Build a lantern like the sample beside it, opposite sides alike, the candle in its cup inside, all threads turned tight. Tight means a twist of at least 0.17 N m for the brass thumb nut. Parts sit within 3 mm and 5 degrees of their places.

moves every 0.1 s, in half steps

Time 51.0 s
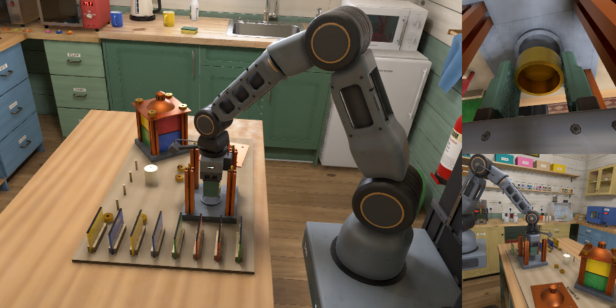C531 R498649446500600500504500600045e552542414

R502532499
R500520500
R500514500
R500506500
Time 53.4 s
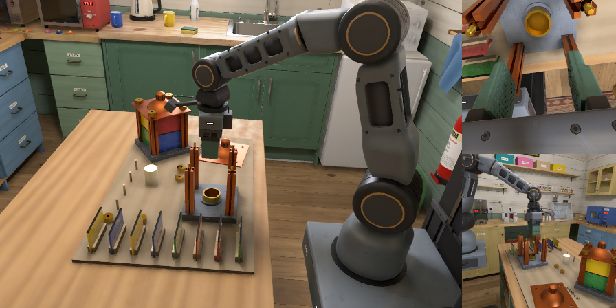C531 R496617448500600501502499600056e563536408

R432462536500492500500
R420494544500490500500
R422530544500490500500
R429554539500490500500
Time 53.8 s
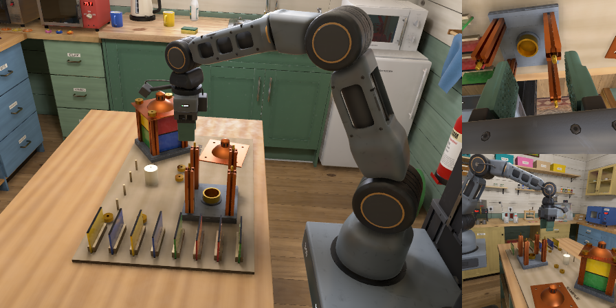C531 R480614456500600501495499600051e550543415

R435568533501490502500
R439578532501492502500
R441580533500492500500
R441580533500490500500
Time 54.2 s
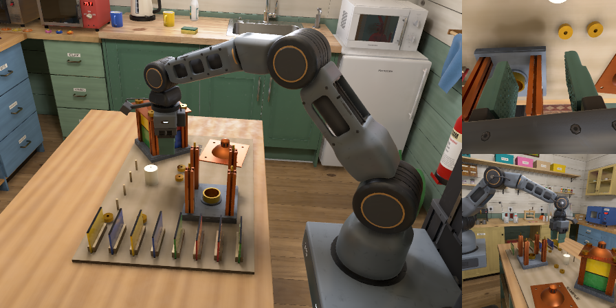C531 R466629463501600500489500599051e536556423

R445576530501492502500
R452566525501492502500
R464548519
R477532512501496502500
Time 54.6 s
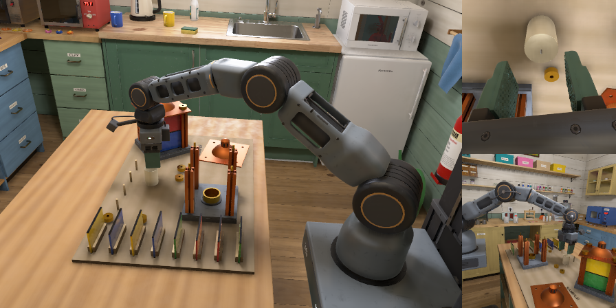C531 R456643469501600500483500599051e526570429

R489514506
hold
hold
hold
hold
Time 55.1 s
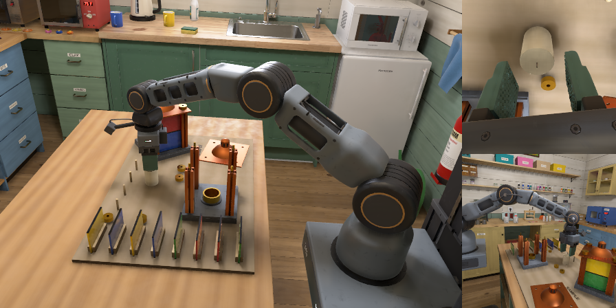C531 R454645470500600500482499598051e525572429

R501516497
R501532497
R501536497
R499528498
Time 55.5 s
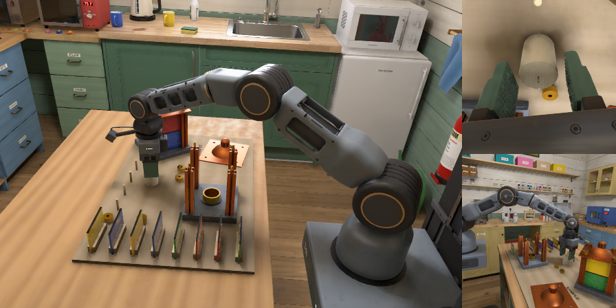C531 R455651469500600500482500598051e524574430

R500516500
R500506500
hold
R500500500500500500460
R500500500500500500460
R500500500500500500460
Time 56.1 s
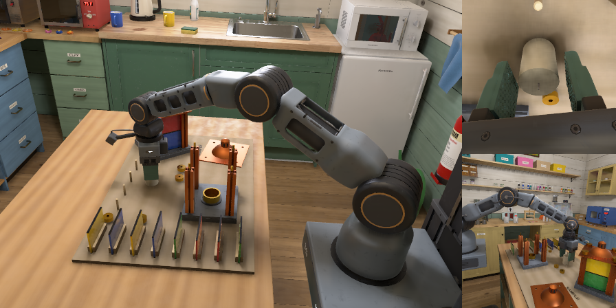C531 R454652469500600500482500598051e524575430

hold
R500500500500500500460
R500500500500500500462
hold
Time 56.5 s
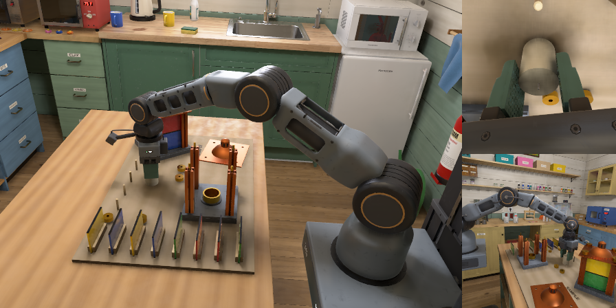C531 R454652469500600500482499598036e524575430

hold
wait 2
R502476499
R504450499
R518432490500504500500
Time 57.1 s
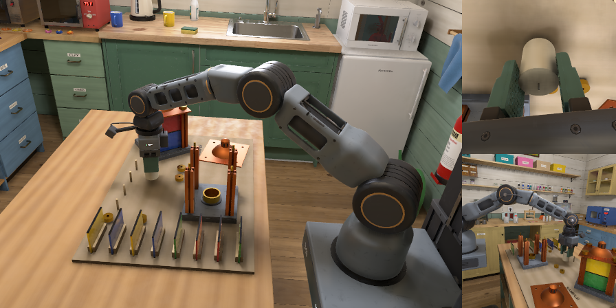C531 R455645469500600501482499598036e525572429

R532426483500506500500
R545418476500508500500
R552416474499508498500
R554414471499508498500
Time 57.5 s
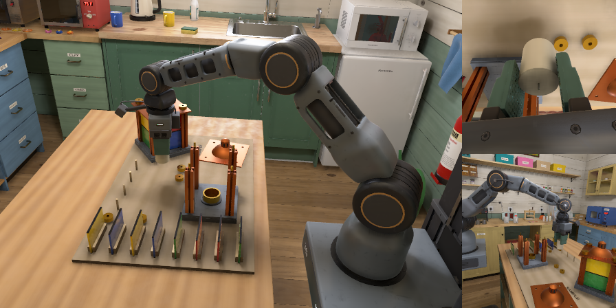C531 R466628463500600501488499599036e535557424

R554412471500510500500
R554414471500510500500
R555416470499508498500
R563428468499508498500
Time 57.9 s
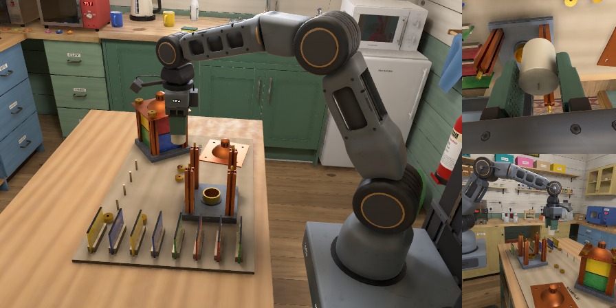C531 R478609457500600501495499600036e548544416

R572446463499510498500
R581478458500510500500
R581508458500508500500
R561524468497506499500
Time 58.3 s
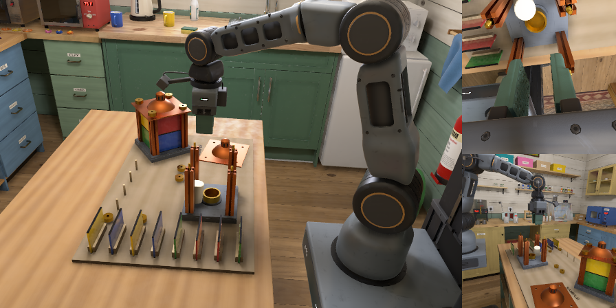C531 R495607448499600501502499600021e564536407

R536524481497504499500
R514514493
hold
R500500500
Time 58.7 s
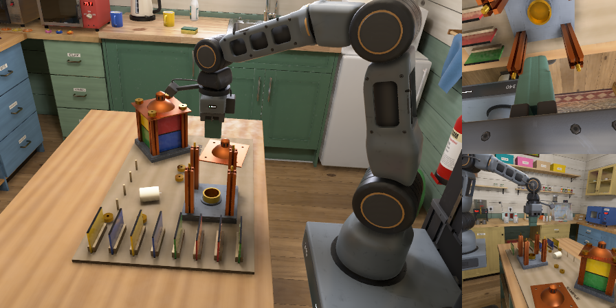C531 R498609446500600500503500600000e567534405

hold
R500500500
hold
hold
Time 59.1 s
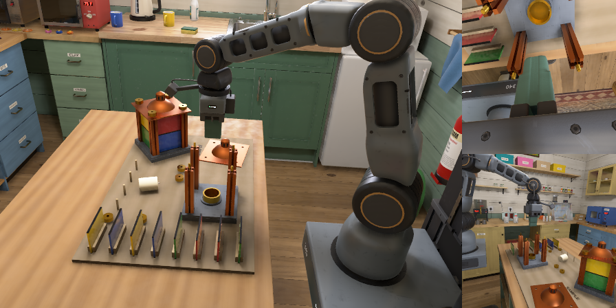C531 R498609446500600500503500600000e567534405

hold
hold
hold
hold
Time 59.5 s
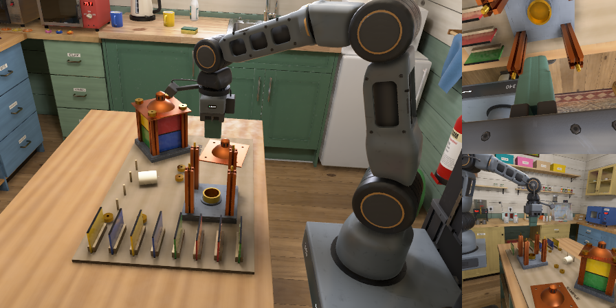C531 R498609446500600500503500600000e567534405

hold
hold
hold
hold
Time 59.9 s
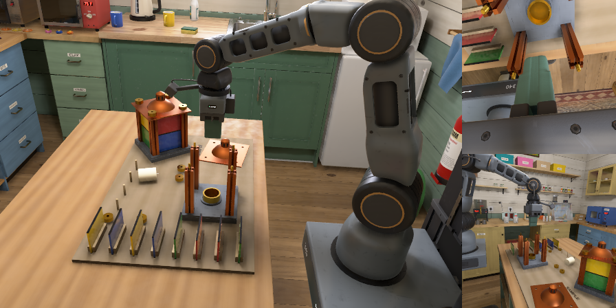C531 R498609446500600500503500600000e567534405

hold
hold
hold
R479508512501498508540
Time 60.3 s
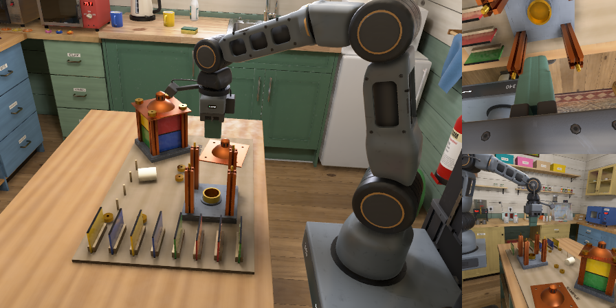C531 R497609447499600500502500600000e567534405

R454518526501494516540
R431528540500492523540
R418534549499490528540
R414538553500488530540
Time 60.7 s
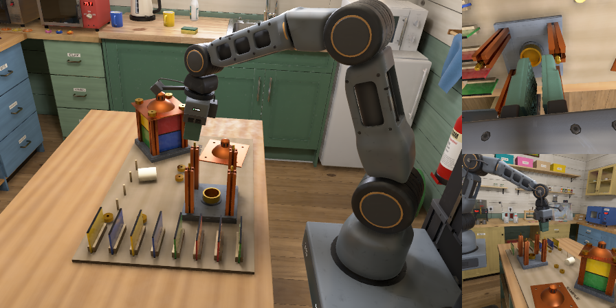C531 R482616456481598499496500600015e559538411

R412544551500488532540
R417550548499488534532
R423560546497488535500
R428568542496488533500
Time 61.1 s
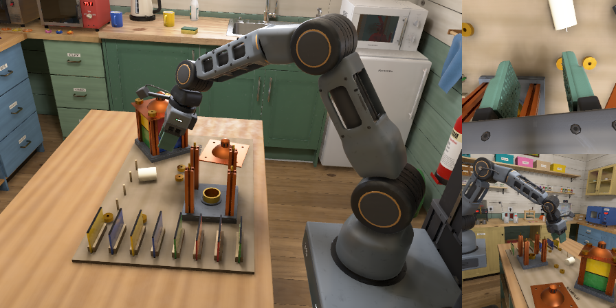C531 R466626465461592495487500599046e548546422

R435574537496488533500
R445578530496488531500
R456576526495490527500
R466560518497492522500
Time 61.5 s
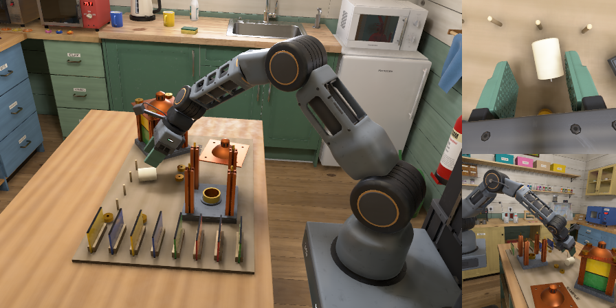C531 R452644472442580486477500597051e538559432

R479538512499496515500
R489516506
R496504501499500503500
R500500500
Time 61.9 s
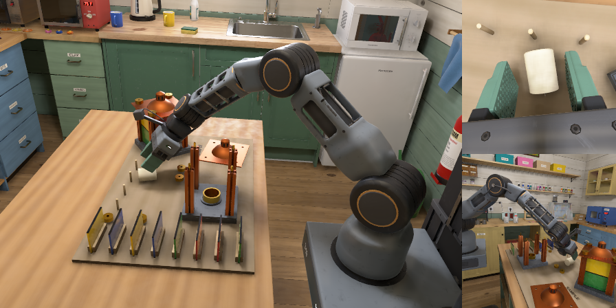C531 R450647473438577485476499597051e536564435

hold
R500502500
R499512498501498502500
R499526496499496503500
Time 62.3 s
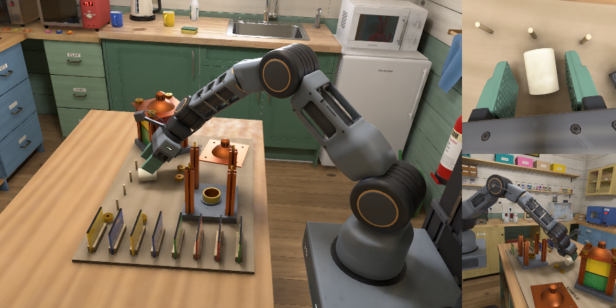C531 R450649473437576484475499597051e536564436

R501532497
R500530500
R500528500
R499526498
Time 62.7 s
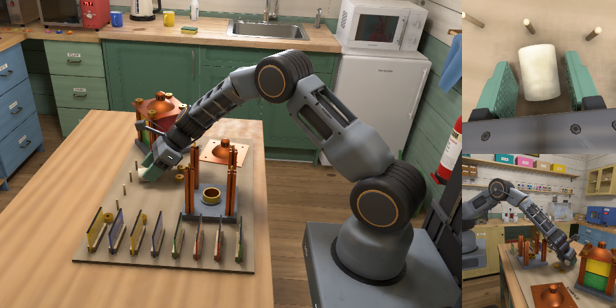C531 R450656473437576483474500597051e534568437

R499516498
hold
hold
R501498502500500500460
R501498502500500500460
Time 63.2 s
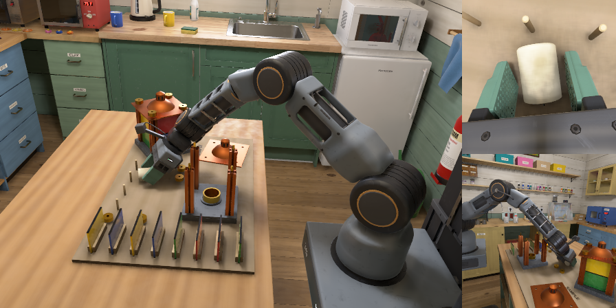C531 R450657472437576483474500597051e533569438

R500500500500500500460
hold
hold
hold
R500500500500500500460
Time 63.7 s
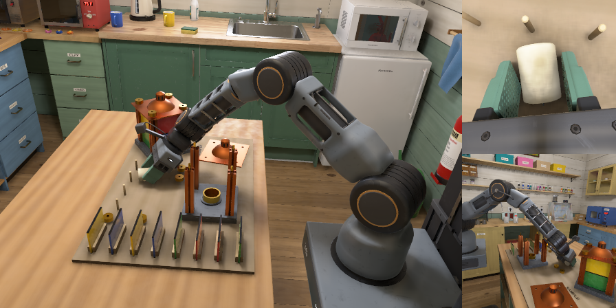C531 R450657472437576483474500597041e533569438

R500500500500500500460
hold
hold
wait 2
R500482500
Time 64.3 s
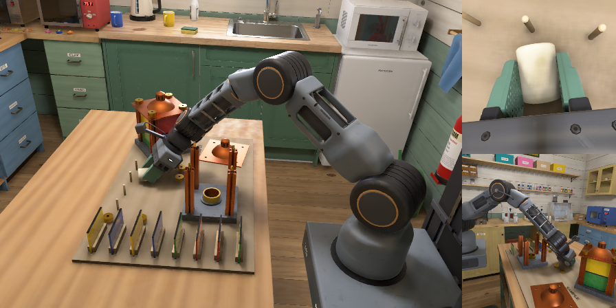C531 R450657472437576483474500597036e533569438

R500464500501500497500
R502466495504492486500
R504480492507484472500
R506494494516476454500
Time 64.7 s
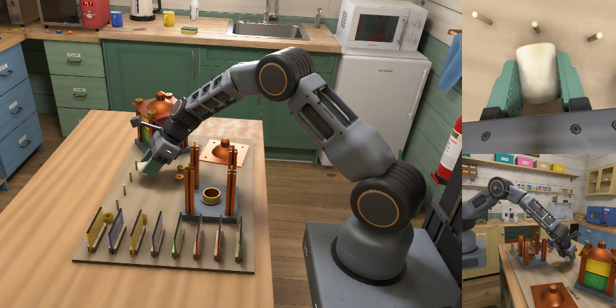C531 R451651472447583483469500595036e534566436

R509500497523470444500
R511504502528470440500
R512504504532468440500
R511502502537466441500
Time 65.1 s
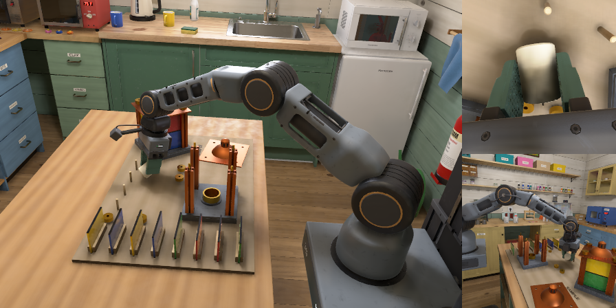C531 R453651472490599495448499585036e526574432

R511500501539466442500
R510498503543468447500
R508498504546468448500
R506496504549468451500
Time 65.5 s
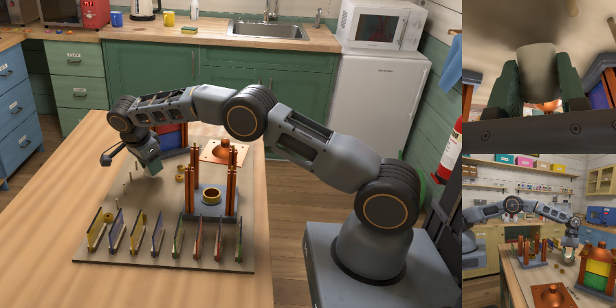C531 R455650473528592529429499570036e516586425

R506496504550468455500
R503494503545472464500
R501496502535476473500
R500498500520486485500
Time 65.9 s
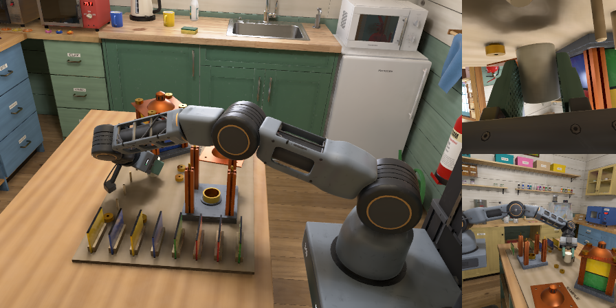C531 R456649474541566563416500554036e512591418

R500500500507496496500
hold
hold
hold
hold
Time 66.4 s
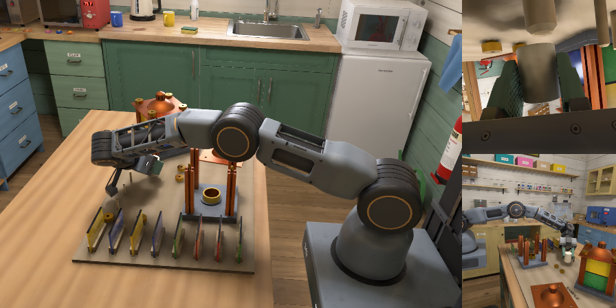C531 R456649474541563566415500553036e512591417

R502502499
hold
hold
hold
R500510500
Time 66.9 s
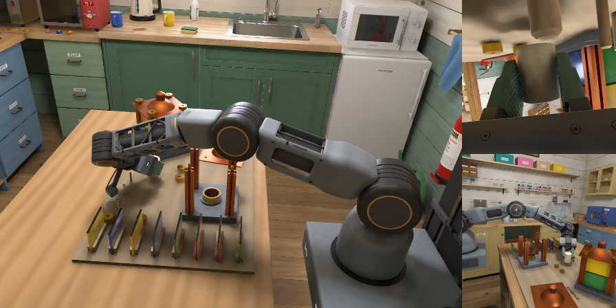C531 R456649474541563566415500553036e512591417

R500522500498500501500
R499524498
R500516500
R500512500
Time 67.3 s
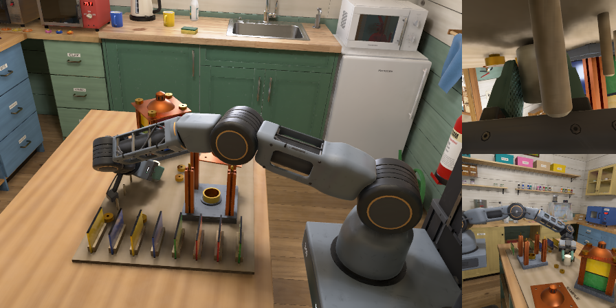C531 R456654474541564565415500553036e511593418

R500510500
hold
hold
R500504500498500501513
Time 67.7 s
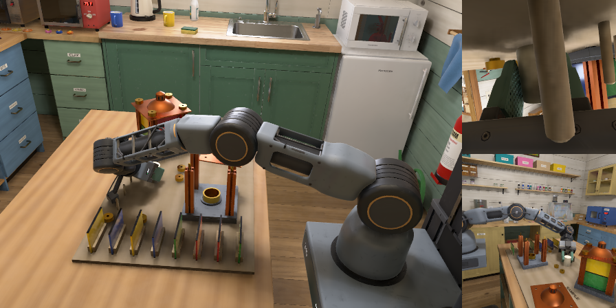C531 R456654474540564565415500553036e511594418

hold
hold
hold
hold
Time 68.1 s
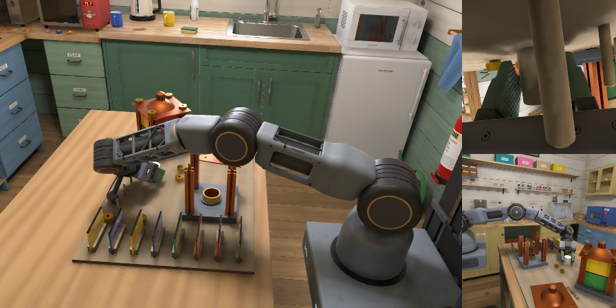C531 R456655474540564565415500553048e511594418

hold
hold
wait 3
R492474490
R487450481500500500503
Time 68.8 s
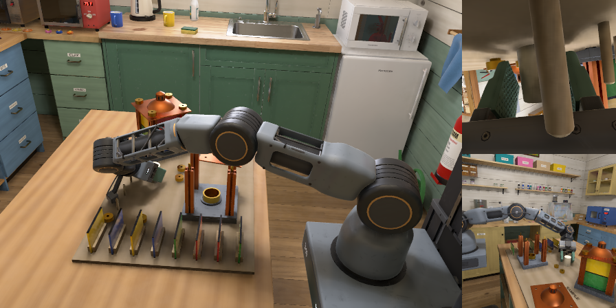C531 R455653473540565565415500553049e511593417

R489444480493500504500
R491452486482500510500
R497474497464500523500
R504496505445502536500
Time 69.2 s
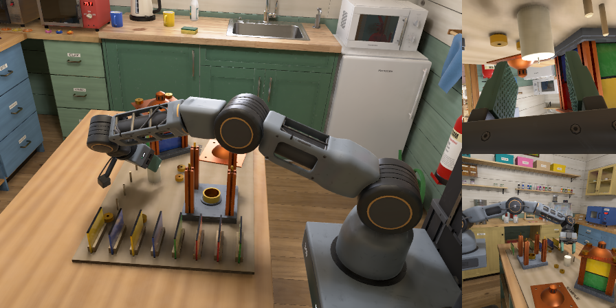C531 R453643470534577555415500553052e514584418

R508506512435502539500
R509508514435500539500
R506506513443500537500
R506502511455502530500
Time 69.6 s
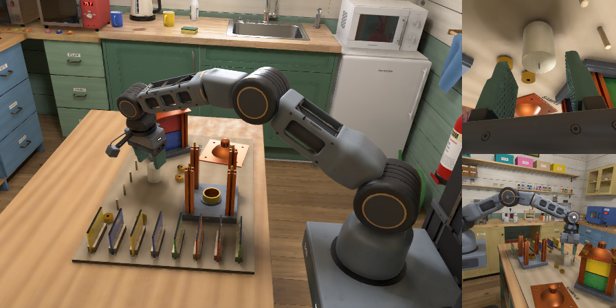C531 R455645473508599513415500553052e523574428

R504502505474500517500
R501500502491500505500
hold
hold
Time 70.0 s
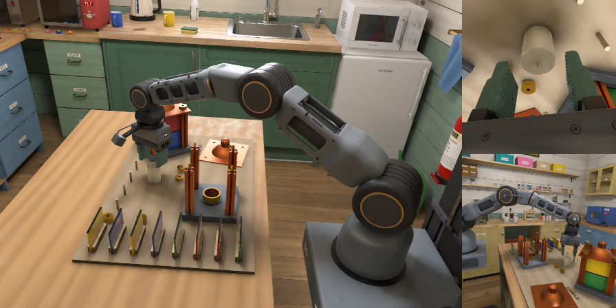C531 R455645473500600501415500553052e525574431

R502516499500500500500
R501532497
R499536498
R500528500
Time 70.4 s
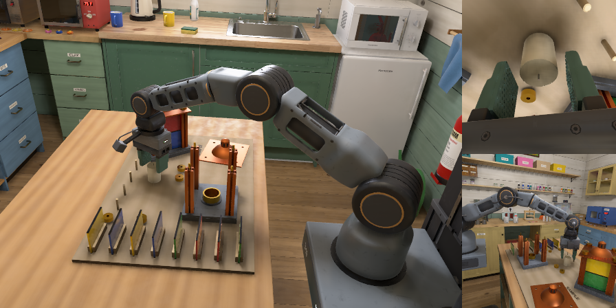C531 R455650473500600501415500553052e524575431

R502516499
hold
R500500500
R500500500500500500460
R500500500500500500460
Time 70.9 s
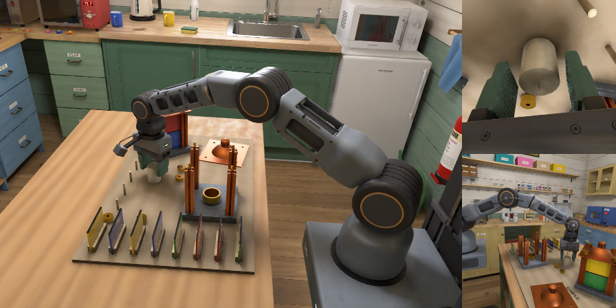C531 R456653473500600501415500553052e524576432

R500500500500500500460
hold
R500500500500500500460
R500500500500500500463
